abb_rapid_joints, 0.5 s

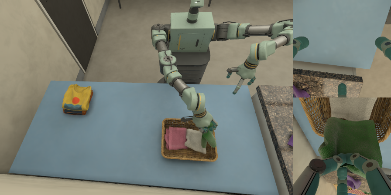R joints 101 -6 -86 25 -102 91 34, 701 62 1013, 23 40 -89, -86 51 1, 4, tips 0 1 145, 3 9 148, -17 10 143. L joints 134 51 -114 115 -99 106 -120, 424 260 1044, 7 0 -100, -82 -57 -6, 120, tips 0 68 146, 59 -34 146, -59 -34 146. Torso joints 279. Base. Camera 980 -180 1835, -49 -10 -87, -7 100 -7
T_ROB_R: MoveAbsJ [100.7,-5.7,-86.3,25.1,-101.5,91.3,34.5], vmax, fine, tool0;
T_ROB_R: g_MoveTo 4.3;
T_ROB_R: Set_thumb [0.0,1.0,145.4];
T_ROB_R: Set_index [3.1,9.1,148.0];
T_ROB_R: Set_middle [-17.0,10.2,142.8];
T_ROB_L: MoveAbsJ [133.5,50.6,-113.8,114.5,-98.6,105.7,-120.4], vmax, fine, tool0;
T_ROB_L: g_MoveTo 119.9;
T_ROB_L: Set_thumb [0.0,67.8,146.3];
T_ROB_L: Set_index [59.0,-33.9,146.4];
T_ROB_L: Set_middle [-59.0,-33.9,146.4];
Set_torso [279.4];
Set_base [0.0,0.0,0.0];

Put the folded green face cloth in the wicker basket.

T_ROB_R: MoveAbsJ [99.6,-5.7,-86.3,25.8,-101.7,90.0,35.3], vmax, fine, tool0;
T_ROB_R: g_MoveTo 37.9;
T_ROB_R: Set_thumb [0.0,30.1,121.5];
T_ROB_R: Set_index [-33.1,-19.3,106.2];
T_ROB_R: Set_middle [10.9,-6.1,122.5];
T_ROB_L: g_MoveTo 120.2;
T_ROB_L: Set_thumb [0.0,68.0,147.1];
T_ROB_L: Set_index [59.3,-33.6,146.9];
T_ROB_L: Set_middle [-59.4,-33.6,146.9];
